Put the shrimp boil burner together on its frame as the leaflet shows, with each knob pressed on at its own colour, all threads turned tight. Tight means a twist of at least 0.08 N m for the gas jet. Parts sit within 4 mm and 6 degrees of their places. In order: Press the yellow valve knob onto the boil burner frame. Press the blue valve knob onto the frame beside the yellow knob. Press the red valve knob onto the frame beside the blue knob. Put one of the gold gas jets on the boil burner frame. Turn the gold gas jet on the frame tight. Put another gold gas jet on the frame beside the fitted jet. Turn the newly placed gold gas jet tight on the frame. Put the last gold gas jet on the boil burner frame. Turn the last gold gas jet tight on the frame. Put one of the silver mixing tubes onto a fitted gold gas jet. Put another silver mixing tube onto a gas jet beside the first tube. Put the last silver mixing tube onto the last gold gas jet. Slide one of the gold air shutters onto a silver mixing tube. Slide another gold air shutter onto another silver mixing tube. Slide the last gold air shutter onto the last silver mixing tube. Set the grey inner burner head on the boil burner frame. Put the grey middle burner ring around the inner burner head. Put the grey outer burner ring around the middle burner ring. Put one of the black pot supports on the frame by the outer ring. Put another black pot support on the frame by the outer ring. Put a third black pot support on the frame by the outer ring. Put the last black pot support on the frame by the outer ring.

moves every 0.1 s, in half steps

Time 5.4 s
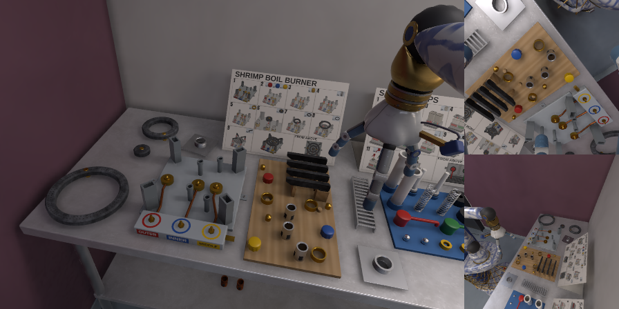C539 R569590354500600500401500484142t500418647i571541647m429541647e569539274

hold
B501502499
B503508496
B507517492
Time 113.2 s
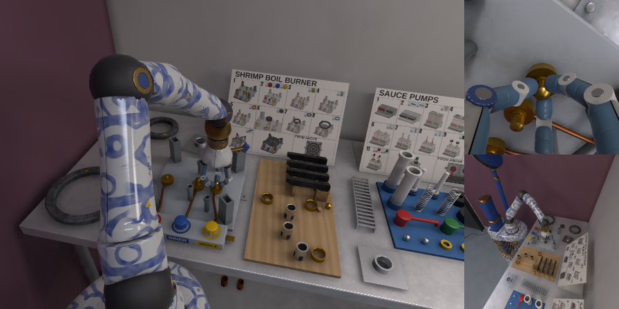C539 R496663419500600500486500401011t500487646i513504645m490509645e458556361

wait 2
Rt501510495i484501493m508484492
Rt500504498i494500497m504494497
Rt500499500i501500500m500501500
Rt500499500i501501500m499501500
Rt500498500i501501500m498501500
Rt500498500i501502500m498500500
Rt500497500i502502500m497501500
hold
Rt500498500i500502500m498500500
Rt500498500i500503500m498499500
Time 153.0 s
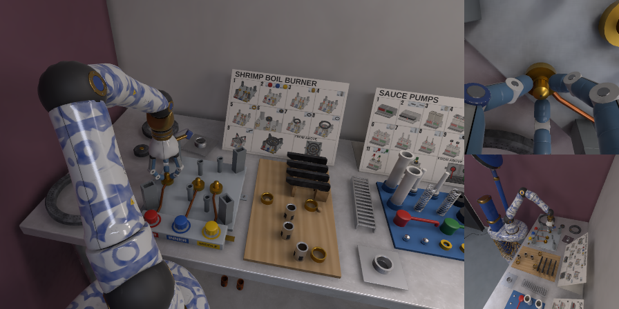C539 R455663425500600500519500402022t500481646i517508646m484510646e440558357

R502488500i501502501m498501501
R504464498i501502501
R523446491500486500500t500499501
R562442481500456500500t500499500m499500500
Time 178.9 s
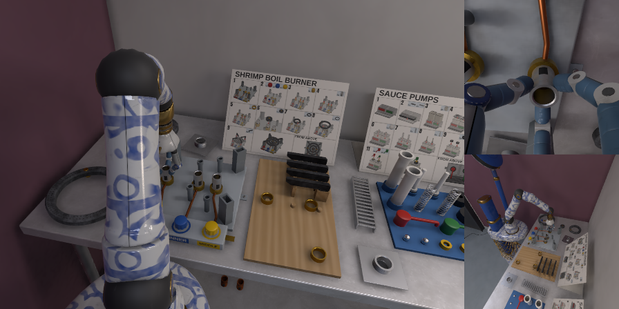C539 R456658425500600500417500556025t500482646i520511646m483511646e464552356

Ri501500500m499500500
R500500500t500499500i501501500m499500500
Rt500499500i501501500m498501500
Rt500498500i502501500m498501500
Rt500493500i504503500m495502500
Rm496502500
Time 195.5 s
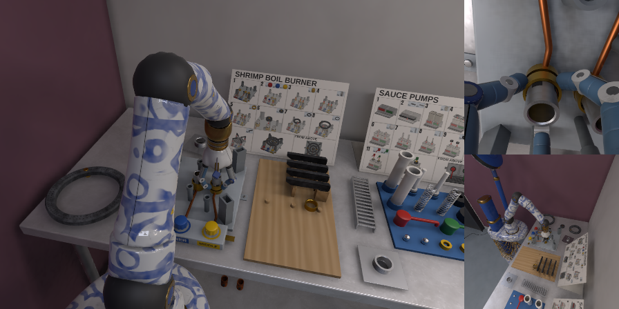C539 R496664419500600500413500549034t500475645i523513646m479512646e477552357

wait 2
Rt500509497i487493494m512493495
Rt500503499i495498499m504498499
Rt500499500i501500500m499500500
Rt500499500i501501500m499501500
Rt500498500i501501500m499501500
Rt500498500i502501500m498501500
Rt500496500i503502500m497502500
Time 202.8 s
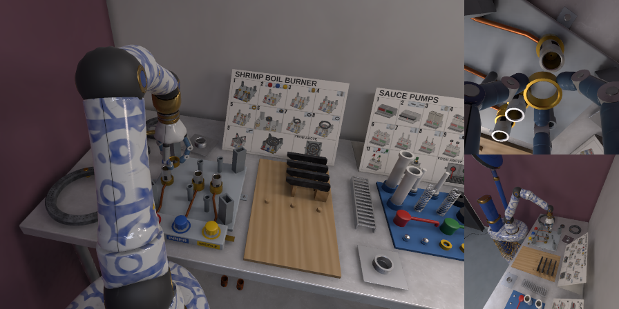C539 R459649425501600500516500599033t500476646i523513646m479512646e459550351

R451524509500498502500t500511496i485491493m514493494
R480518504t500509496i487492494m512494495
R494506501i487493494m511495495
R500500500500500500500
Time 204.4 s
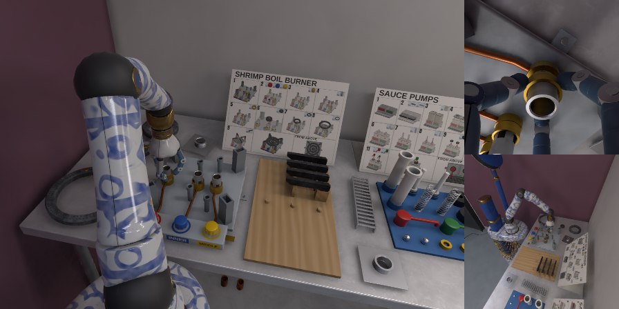C539 R456662425501600499515500599034t500476646i523513646m479513646e455554358

R500520498
R500512498
R500506500
hold
Rt500509497i487492494m513494495
Rt500511496i485491493m515493494
Rt500509497i488493495m512494495
Rt500503499i496498499m504498499
Rt500499500i500501500m499500500
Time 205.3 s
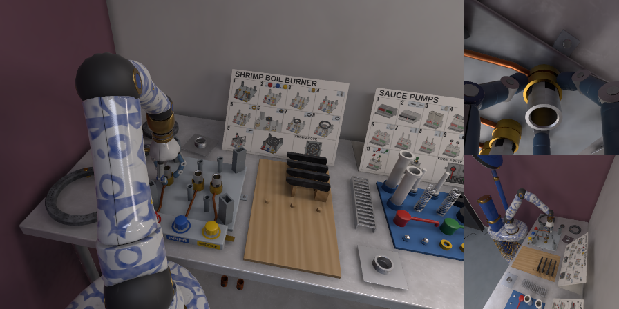C539 R456665425501600500515500599036t500475646i523513646m478513646e455555359

Rt500499500i501501500m499501500
Rt500498500i501501500m498501500
Rt500498500i502501500m498501500
Rt500495500i504502500m496503500
Rt500495500
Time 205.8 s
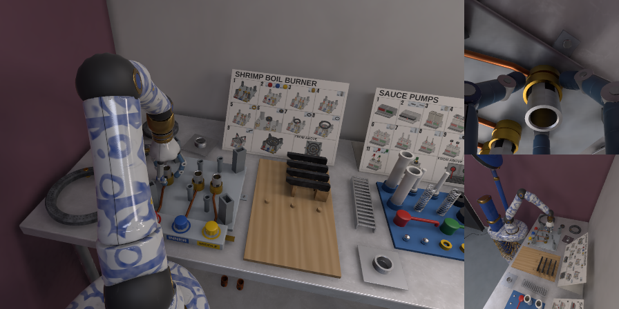C539 R456665425501600500515500599041t500472646i526515646m475514646e455555359

Rm497502500
Rt500498500
R500496500
R500480500
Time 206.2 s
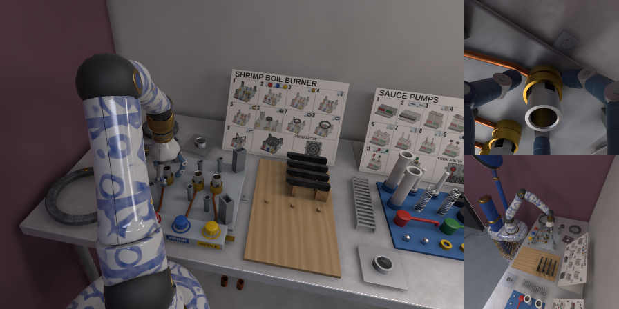C539 R456665425501600500515500599048t500468646i528516646m473516646e455555359

R498458500
R496434504
R489422513500498500500
R468432542500488500500
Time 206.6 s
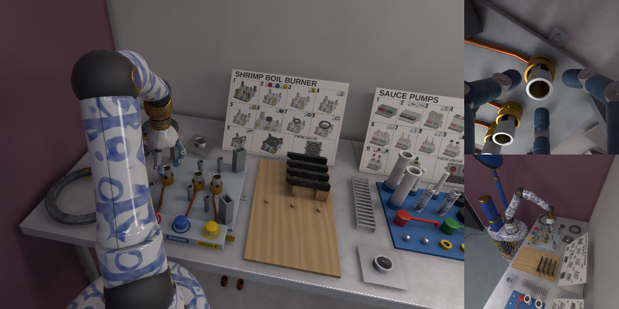C539 R455652426500600500514500599048t500468646i528516646m472516646e456551354

R447452570500480500500
R433476588498474500500
R430492592500470500500
R430504592500468502500
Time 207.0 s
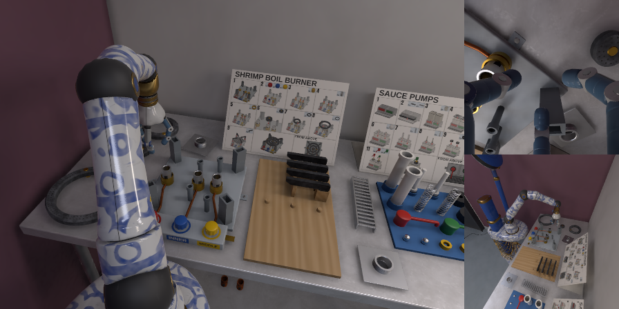C539 R442645443501600499496501600048t500468646i528516646m472516646e451561365

R430514592502468502500
R435534586502472502500
R444550573502476502500
R465556546502486502500
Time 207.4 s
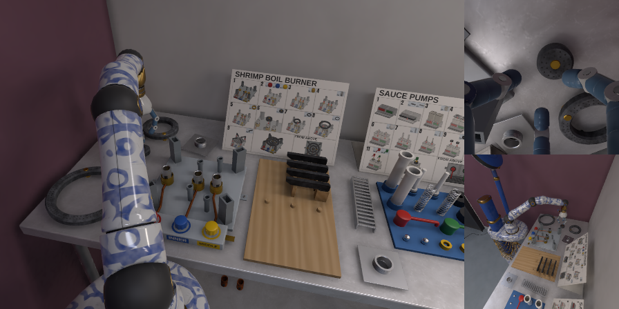C539 R428651460500600499476501597048t500468646i528516646m472516646e447582381

R484550522502494502500
R495528507
R498510502
hold
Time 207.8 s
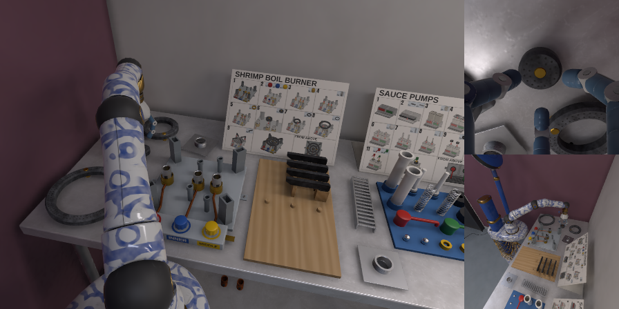C539 R426658463500600500474500596048t500468646i528516646m472516646e446587384

hold
R500510498t500496500i503502500m497502500
R500522496t500491500i508504500m492504500
R500532496500500498500t500490500i508505500m491505500
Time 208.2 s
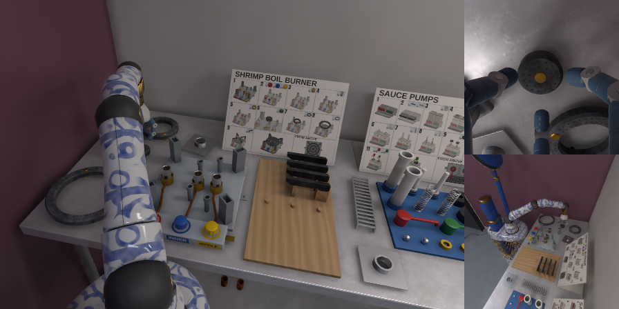C539 R426661462500600500474500596059t500462646i533519646m468519646e445587384

R500540496
R500538496
R500530498
R500520500
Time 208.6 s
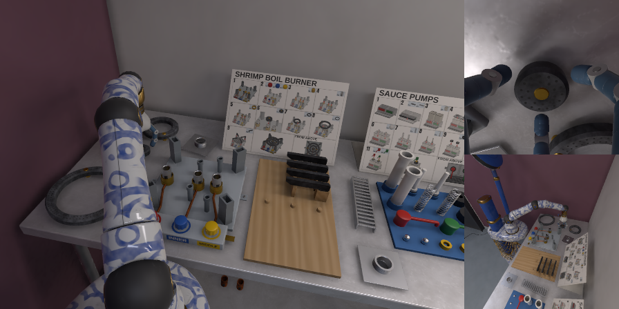C539 R426668462500600500474500596069t500457646i536521646m463521646e445588384

R500516500
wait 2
R500500500
hold
Rt500502500i498499500m502499500
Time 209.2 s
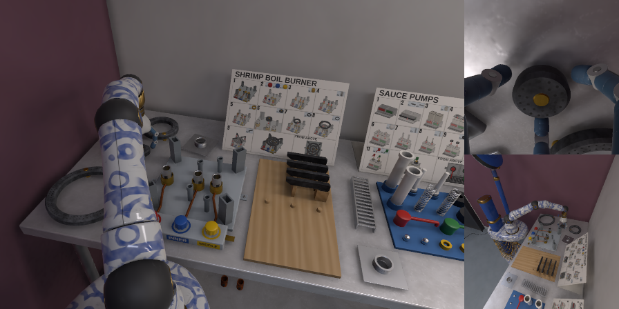C539 R426670462500600500474500596069t500457646i536521646m463521646e444589385

Rt500508500i496497500m507496500
Rt500510500m505497500
Rt500505500i496498500m504498500
Rt500499500i496498500m504498500
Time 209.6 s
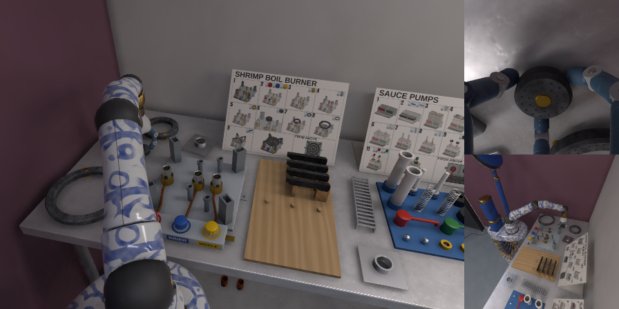C539 R426670462500600500474500596056t500465646i532519646m469518646e444589385

Rt500498500i496498500
Rt500501500i499500500m501499500
Rt500509498i491495497m509495497
Rt500515496i483490494m517490494
Rt500518494i478487491m522487491
R500494500
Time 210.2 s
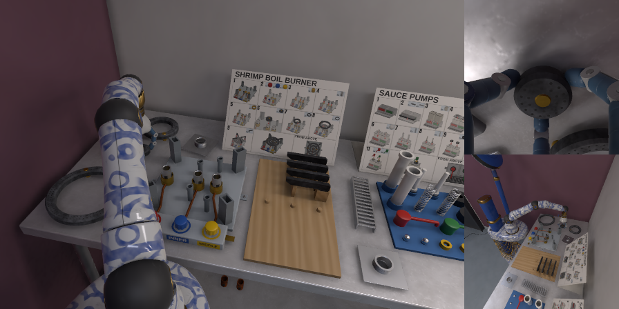C539 R426670462500600500474500596052t500467646i530517646m470517646e444589385

R500474500t500516495i479488492m521489492
R504448498t500515495i480489492m520489492
R515418488i481489493m519490493
R530396477t500514495i482490493m518490493
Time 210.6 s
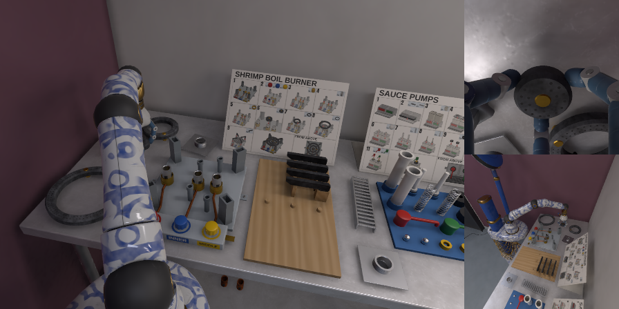C539 R427660461500600500474500596052t500467646i530517646m470517646e446584383

R552398460
R570418446500502500500t500513496i482490494
R587442434e533412434
R597462427498502500500
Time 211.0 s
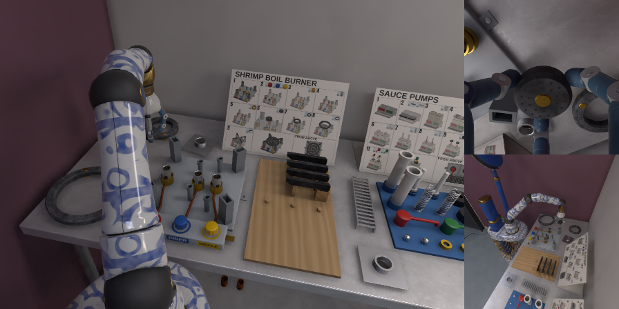C539 R441643451500600501474499597052t500467646i530518646m470517646e452565371

R598480425
R600492425498502500500
R602498422m517491494
R600502423498502498500
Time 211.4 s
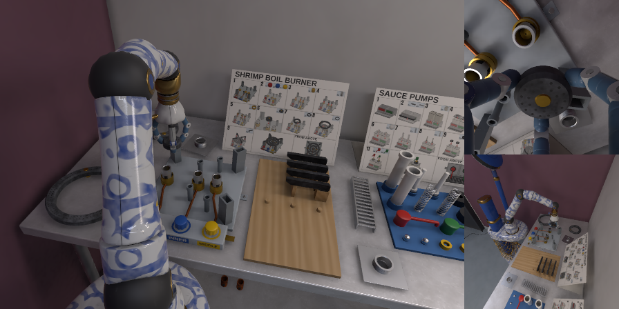C539 R462641435499600501475499597052t500467646i530518646m470517646e461552357

R596516425498502498500
R587530434
R561540455498502500500
R530540477
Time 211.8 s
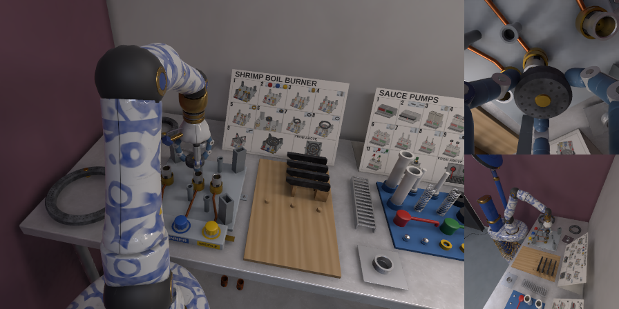C539 R480646422499600501477499597052t500467646i530518646m470517646e467548349

R507526493
R500508498
hold
R500498500
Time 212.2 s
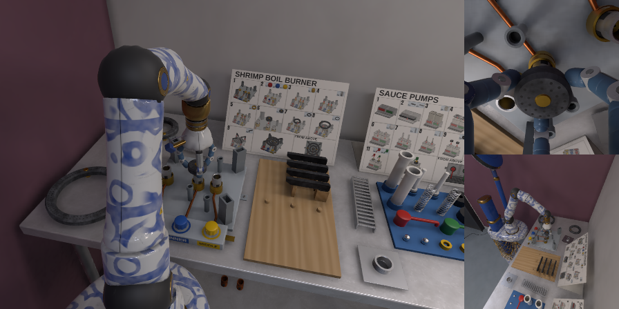C539 R481650421500600500477500597052t500467646i530518646m470517646e467548350

R500500500
R502504500
R502508498
R500512498
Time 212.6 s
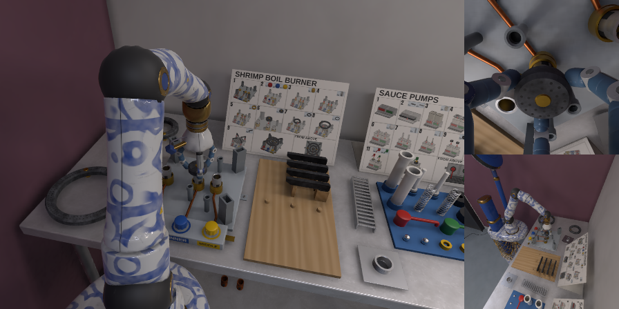C539 R481651421500600500477500597052t500467646i530518646m470517646e468548351

R500514498
R500514500
R500510500
R500506500i483491494m518492494
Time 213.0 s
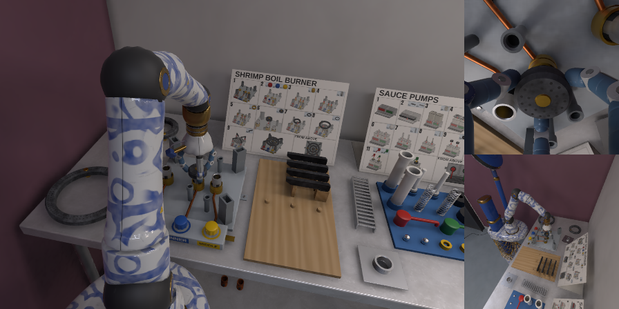C539 R481654421500600500477500597052t500467646i530518646m470517646e467549352

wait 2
Rt500506498i491495497m509496497
Rt500499500i499500500m500499500
Ri501500500m499500500
Rt500498500i501501500m499501500
Rt500498500i501501500m499501500
Rt500497500i502501500m498501500
Rt500494500i505503500m495503500
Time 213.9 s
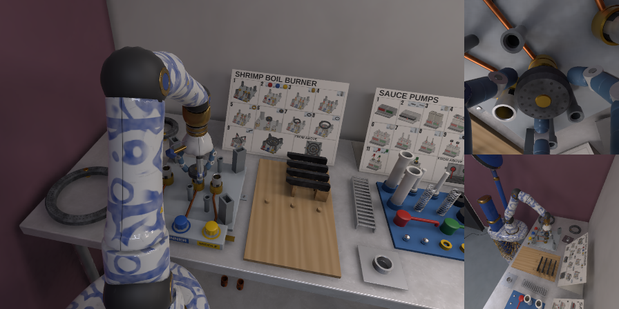C539 R481654421500600500477500597059t500463646i533519646m468519646e467549352

Rt500494500
Ri503501500
hold
R498488502
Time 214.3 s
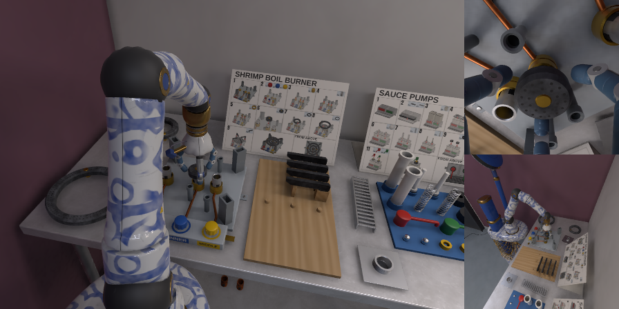C539 R481654421500600500477500597068t500458646i537521646m464521646e467549352

R496466502
R480456520500498500500
R455462547
R442478561498496498500
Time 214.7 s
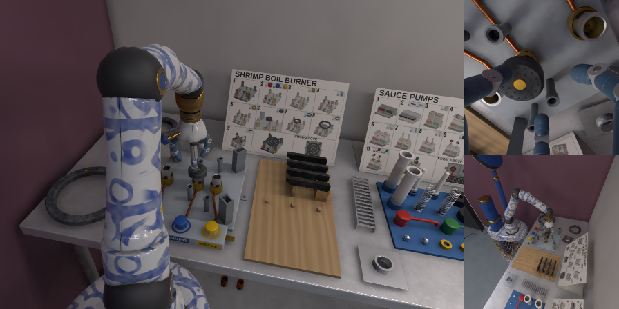C539 R475646427500600500476500597068t500458646i537521646m464521646e466549352

R451490552
R469498532
R485500514
R496500502
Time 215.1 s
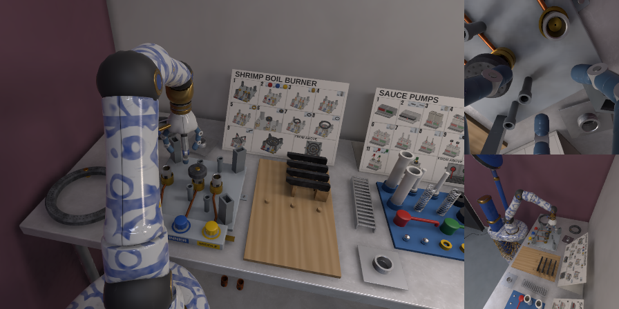C539 R469646433501600499475501597068t500458646i537521646m464521646e463553358

hold
hold
R500496500
R500486500e496486498
